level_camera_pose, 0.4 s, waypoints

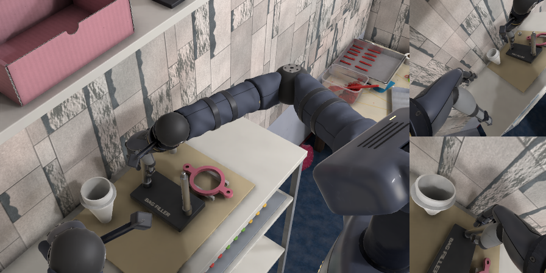R -182 935 775, 0 100 0, -76 0 66, 18, tips 15 30 124, 21 63 126, 4 63 125, -12 64 122, -28 65 109. L -229 761 419, 0 100 0, 54 0 -84, 96, tips 15 12 123, 21 -106 124, 4 -106 125, -13 -107 122, -28 -104 102. Camera 1032, -2 73 68, 100 3 0
R455734444500600500424500566018t500500500i500500500m500500500r500500500l500500500 L443690355500600500554500416096t500500500i500500500m500500500r500500500l500500500

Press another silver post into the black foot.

R455734444500600500424500566000t499501500i500495500m500493500r500492500l500492500
